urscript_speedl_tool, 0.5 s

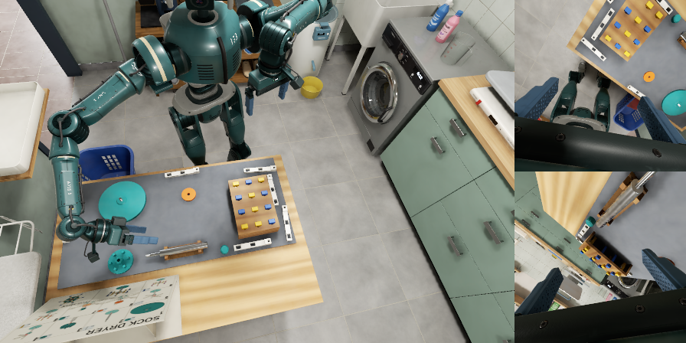R -286 887 248, 80 60 11, -57 68 47, 110. L 71 607 575, 0 100 0, -81 0 -59, 110. Base. Camera 1070, 6 87 49, 100 -7 0

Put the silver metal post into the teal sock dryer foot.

speedl(in_tool([0.051, 0.027, 0.144, -0.18, 0.11, 1.05]), a=5) # right
rq_move(0) # right
speedl(in_tool([0.000, 0.000, 0.000, 0.00, 0.00, 0.00]), a=5) # left
rq_move(0) # left
set_base([0.000, 0.000, 0.000])
